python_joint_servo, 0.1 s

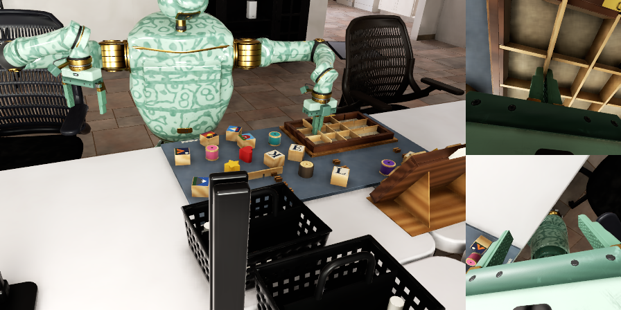R joints 123 74 -76 133 -120 136 -137, 397 -303 195, 1 -1 -100, -51 -86 0, 110. L joints 116 110 -101 130 120 -108 67, 338 472 44, 0 0 -100, -22 98 0, 3. Torso joints 142. Base. Camera 1599 -49 681, -86 15 -49, 15 99 3
right.servo_j([2.144, 1.288, -1.331, 2.324, -2.086, 2.365, -2.392])
right.gripper.move(0.110)
left.servo_j([2.029, 1.923, -1.756, 2.274, 2.094, -1.878, 1.176])
left.gripper.move(0.003)
torso.move(0.142)
base.move(0.000, 0.000, 0.000)

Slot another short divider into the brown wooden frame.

left.servo_j([2.026, 1.922, -1.774, 2.270, 2.070, -1.854, 1.163])
left.gripper.move(0.000)
